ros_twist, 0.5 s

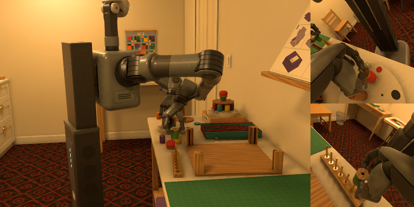R 242 -222 122, 0 -27 -96, -100 0 0, 13, tips 17 25 108, 26 65 109, 6 45 63, -13 42 57. L 406 173 73, -3 0 -100, 77 64 -2, 0, tips 17 -37 107, 25 -53 108, 6 -45 64, -14 -42 56. Base. Camera -426 -1402 560, 43 88 -22, 90 -44 -2

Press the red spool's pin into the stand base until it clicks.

right_twist: {linear: {x: 0.001, y: 0.000, z: -0.015}, angular: {x: -0.02, y: -0.03, z: 0.00}}
right_gripper: {position: 0.000}
right_thumb: {thumb_x: 0.000, thumb_y: 0.000, thumb_z: 0.000}
right_index: {index_x: 0.000, index_y: 0.000, index_z: 0.000}
right_middle: {middle_x: 0.000, middle_y: 0.000, middle_z: 0.000}
right_ring: {ring_x: 0.000, ring_y: 0.000, ring_z: 0.000}
left_twist: {linear: {x: 0.000, y: 0.000, z: -0.015}, angular: {x: 0.00, y: 0.00, z: 0.00}}
left_gripper: {position: 0.000}
left_thumb: {thumb_x: 0.000, thumb_y: 0.000, thumb_z: 0.000}
left_index: {index_x: 0.000, index_y: 0.000, index_z: 0.000}
left_middle: {middle_x: 0.000, middle_y: 0.000, middle_z: 0.000}
left_ring: {ring_x: 0.000, ring_y: 0.000, ring_z: 0.000}
cmd_vel: {linear: {x: 0.000, y: 0.000}, angular: {z: 0.000}}
